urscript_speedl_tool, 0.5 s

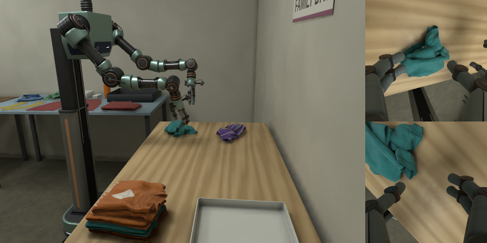R -25 442 1551, 13 93 33, 62 18 -77, 69, tips 0 -44 145, 12 43 146, -12 42 146. L 40 381 1771, -6 94 -35, -16 -35 -92, 69, tips 0 44 145, 12 -42 146, -12 -42 146. Base. Camera 565, -1 28 96, 100 3 0

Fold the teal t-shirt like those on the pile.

speedl(in_tool([-0.009, -0.027, 0.045, -0.05, 0.03, -0.63]), a=5) # right
rq_move(115) # right
set_thumb([0.000, 0.000, 0.000]) # right
set_index([0.000, -0.003, 0.000]) # right
set_middle([0.000, 0.000, 0.000]) # right
speedl(in_tool([0.000, 0.000, 0.000, 0.00, 0.00, 0.00]), a=5) # left
rq_move(114) # left
set_thumb([0.000, 0.000, 0.000]) # left
set_index([0.000, 0.000, 0.000]) # left
set_middle([0.000, 0.000, 0.000]) # left
set_base([0.000, 0.000, 0.000])
